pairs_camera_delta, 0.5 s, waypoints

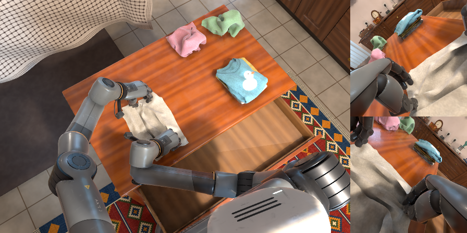R -30 104 1090, 1 36 93, 76 -61 22, 0, tips 17 46 121, 24 56 125, 6 55 124, -13 50 121. L -133 -58 1132, 2 35 94, -85 51 -17, 29, tips 17 -24 123, 26 -70 125, 6 -70 124, -15 -69 121. Base. Camera 1834, -1 -36 -93

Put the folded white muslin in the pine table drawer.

R: position x=+0 y=+0 z=+0 thumb thumb_x=+4 thumb_y=+23 thumb_z=-13 index index_x=-2 index_y=-19 index_z=-9 middle middle_x=+0 middle_y=-8 middle_z=-4 ring ring_x=+0 ring_y=+1 ring_z=+0 | L: position x=+4 y=+1 z=+5 rotation rx=+0.0 ry=+0.5 rz=-0.2 grip=+15 thumb thumb_x=+0 thumb_y=+8 thumb_z=+0 index index_x=+1 index_y=-8 index_z=+0 middle middle_x=+0 middle_y=-8 middle_z=+0 ring ring_x=-1 ring_y=-9 ring_z=+0
